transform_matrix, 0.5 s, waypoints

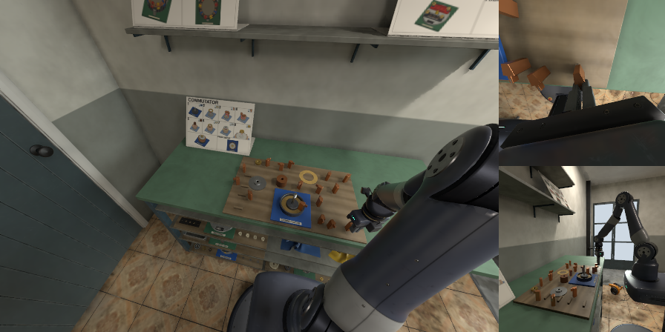R 374 -169 59, 0 0 -100, 36 -93 0, 6. Base. Camera 19 170 690, 68 15 -72, 22 -98 0
matrix: 0.934 0.356 0.000 0.374 0.356 -0.934 0.001 -0.169 0.000 -0.001 -1.000 0.059; gripper: 0.006
base: 0.000 0.000 0.000

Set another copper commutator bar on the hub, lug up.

matrix: 0.940 0.342 0.003 0.375 0.342 -0.940 0.000 -0.157 0.003 0.001 -1.000 0.091; gripper: 0.000
